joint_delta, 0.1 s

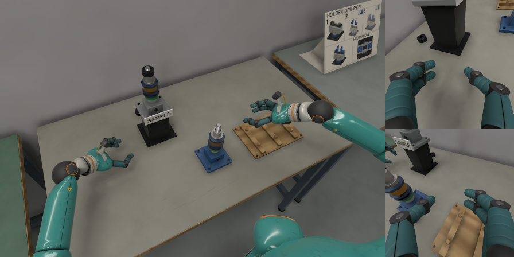R joints 46 63 -30 109 -111 46 -83, 569 -184 154, 64 54 -55, 64 -77 0, 54, tips 0 -36 145, 12 35 147, -12 35 147. L joints 42 57 -24 74 -75 53 -157, 615 297 68, 53 -65 -54, -83 -52 -19, 53, tips 0 36 145, 12 -34 146, -12 -35 146. Torso joints 484. Base. Camera 69 231 824, 58 -22 -78, -32 -95 3

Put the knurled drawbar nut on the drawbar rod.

R500500500499501500499501t500500500i500500500m500499500 L501500500500500500500501t500500500i500500500m500500500 B518533474
